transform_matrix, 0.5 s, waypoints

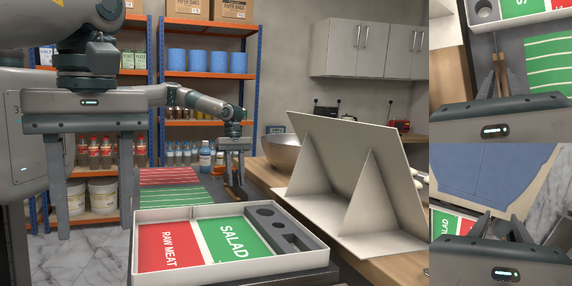R 449 -287 218, 0 0 -100, -82 -57 0, 60. L 559 403 55, 14 -31 -94, -91 -40 0, 33. Base. Camera 654 -593 387, -17 97 -18, 98 18 3
right matrix: 0.574 -0.819 0.001 0.449 -0.819 -0.574 0.002 -0.287 -0.001 -0.002 -1.000 0.218; gripper: 0.060
left matrix: 0.380 -0.915 0.136 0.559 -0.859 -0.404 -0.313 0.403 0.342 0.002 -0.940 0.055; gripper: 0.033
base: 0.000 0.000 0.000

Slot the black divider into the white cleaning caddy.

right matrix: 0.574 -0.819 0.001 0.449 -0.819 -0.574 0.002 -0.287 -0.001 -0.003 -1.000 0.218
left matrix: 0.380 -0.915 0.136 0.560 -0.859 -0.404 -0.314 0.402 0.342 0.003 -0.940 0.053; gripper: 0.000
